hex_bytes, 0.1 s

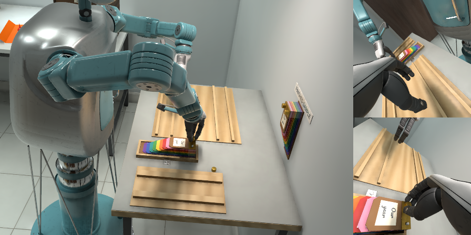R 112 747 992, 0 100 0, 52 0 86, 8, tips 15 33 124, 24 56 125, 6 56 125. L 52 710 1244, 0 100 0, 5 0 100, 65, tips 15 -7 124, 21 -86 125, 4 -86 125. Base. Camera 808, 4 56 83, 100 -7 0

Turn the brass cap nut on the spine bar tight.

8008008008087F487FFFF80080080080080080080080080080080080080080080052B800800800800800800800800800800800800
